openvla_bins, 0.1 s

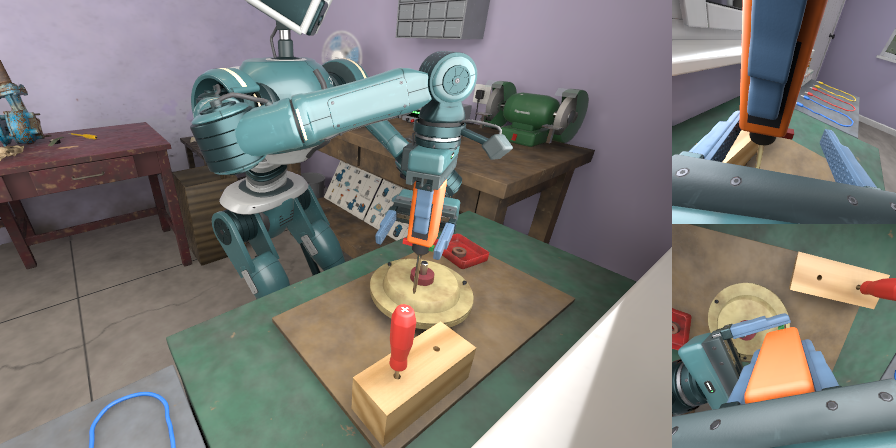R 143 -9 561, -1 88 47, -48 41 -78, 42. L 123 32 595, -47 59 -65, -88 -23 42, 90. Base. Camera 1272, 1 -88 -48

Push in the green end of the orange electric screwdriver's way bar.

128 128 128 128 128 128 74 136 123 133 128 128 128 208 128 128 128
